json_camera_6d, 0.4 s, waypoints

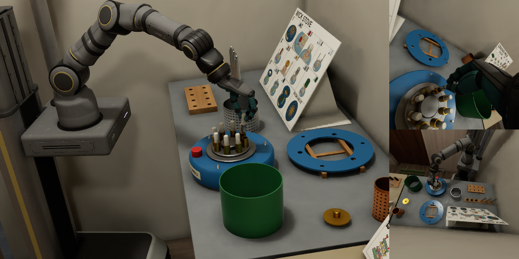R 126 -37 1279, 10 87 47, 89 14 -44, 2, tips 13 33 104, 20 43 105, 5 51 106. Base. Camera 734, -10 -88 -46
{"arm": {"position": [0.126, -0.037, 1.279], "rotation": [0.453, -0.465, 0.761, 0.886, 0.138, -0.443], "gripper": 0.002, "thumb": [0.013, 0.033, 0.104], "index": [0.020, 0.043, 0.105], "middle": [0.005, 0.051, 0.106]}, "base": [0.000, 0.000, 0.000]}

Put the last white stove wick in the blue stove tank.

{"arm": {"position": [0.127, -0.024, 1.281], "rotation": [0.455, -0.463, 0.761, 0.884, 0.133, -0.448], "gripper": 0.000, "thumb": [0.013, 0.042, 0.100], "index": [0.019, 0.042, 0.104], "middle": [0.005, 0.043, 0.102]}, "base": [0.000, 0.000, 0.000]}
